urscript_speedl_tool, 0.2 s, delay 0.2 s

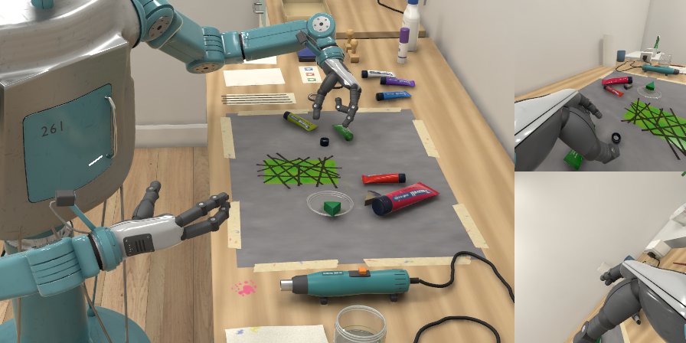R -101 672 1092, 43 -11 89, 90 -5 -44, 96, tips 15 -12 123, 21 106 124, 4 106 125. L 172 849 1708, -33 77 -55, -85 0 52, 38, tips 15 -10 124, 15 -82 125, 6 -44 74. Camera 904, 0 50 87, 100 0 0

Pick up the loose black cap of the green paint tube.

speedl(in_tool([0.000, 0.000, 0.000, 0.00, 0.00, 0.00]), a=5) # right
rq_move(0) # right
set_thumb([0.000, 0.000, 0.000]) # right
set_index([0.000, 0.000, 0.000]) # right
set_middle([0.000, 0.000, 0.000]) # right
speedl(in_tool([-0.004, -0.003, 0.013, 0.00, 0.00, 0.00]), a=5) # left
rq_move(186) # left
set_thumb([0.000, 0.016, 0.005]) # left
set_index([-0.002, -0.011, 0.005]) # left
set_middle([0.000, 0.002, 0.007]) # left
